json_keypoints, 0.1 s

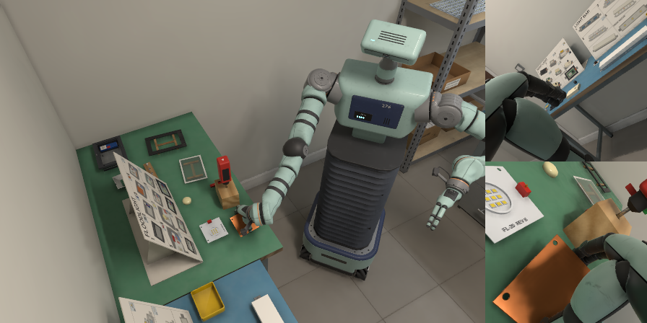R 597 -346 15, -4 -7 -100, -55 -83 8, 75, tips 12 -5 104, 18 83 105, 4 83 105. L 463 267 180, 44 -13 -89, -86 23 -46, 81, tips 13 10 103, 18 -89 104, 3 -89 105. Base. Camera 1316 21 1165, -63 -31 -71, -41 91 -4
{"right": {"points": [602.2, -338.3, 134.6, 622.8, -306.6, 11.2, 571.0, -385.7, 18.7], "thumb": [12.4, -4.7, 103.7], "index": [17.6, 82.8, 105.0], "middle": [3.5, 82.6, 105.2]}, "left": {"points": [410.0, 282.3, 286.3, 419.8, 278.6, 156.6, 506.2, 255.7, 202.7], "thumb": [12.8, 10.3, 103.3], "index": [17.8, -89.0, 104.3], "middle": [3.4, -89.5, 105.3]}, "base": [0.0, 0.0, 0.000]}

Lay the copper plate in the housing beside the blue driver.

{"right": {"points": [601.9, -339.0, 132.9, 621.2, -309.0, 9.7, 571.8, -384.6, 16.8], "thumb": [12.9, -0.4, 104.8], "index": [17.5, 79.7, 105.0], "middle": [3.5, 80.0, 105.2]}, "left": {"points": [410.5, 281.9, 286.3, 420.1, 278.3, 156.6, 506.6, 255.3, 202.7], "thumb": [12.7, 10.2, 103.3]}, "base": [-0.1, 0.0, 0.000]}
